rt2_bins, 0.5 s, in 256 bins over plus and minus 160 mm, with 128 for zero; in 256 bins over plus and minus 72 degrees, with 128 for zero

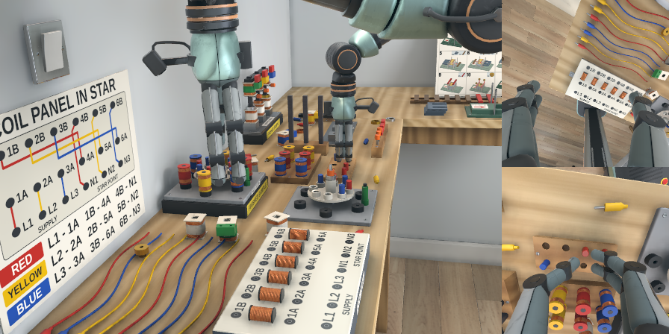R 266 -494 856, 0 1 -100, 25 97 1, 16, tips 0 -17 145, 12 16 147, -12 16 146. L 599 128 1081, 0 0 -100, 0 -100 0, 126, tips 0 75 145, 12 -74 147, -12 -74 147. Base. Camera 639 792 1288, -10 -94 -32, -99 13 -5

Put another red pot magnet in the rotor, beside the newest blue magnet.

0 127 127 123 128 128 128 223 128 128 128 128 128 128 128 128 128 128 128 128 128 128 128 0 128 128 128 128 128 128 128 128 128 128 128 128
